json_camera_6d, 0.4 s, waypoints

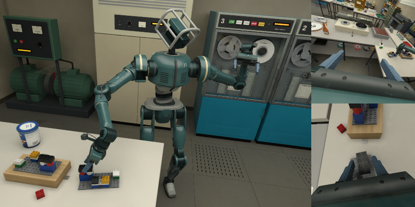R -336 300 985, -59 76 28, -14 -44 89, 52. L 514 -192 1162, -29 75 -59, -96 -21 20, 110. Base. Camera 818, 7 -89 -44
{"right": {"position": [-0.336, 0.300, 0.985], "rotation": [-0.797, -0.480, -0.366, -0.140, -0.442, 0.886], "gripper": 0.052}, "left": {"position": [0.514, -0.192, 1.162], "rotation": [-0.027, -0.625, -0.780, -0.956, -0.211, 0.203], "gripper": 0.110}, "base": [0.000, 0.000, 0.000]}

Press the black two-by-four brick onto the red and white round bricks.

{"right": {"position": [-0.321, 0.239, 0.957], "rotation": [-0.797, -0.481, -0.365, -0.139, -0.442, 0.886], "gripper": 0.052}, "left": {"position": [0.514, -0.191, 1.163], "rotation": [-0.027, -0.625, -0.780, -0.956, -0.212, 0.203], "gripper": 0.110}, "base": [0.000, 0.000, 0.000]}
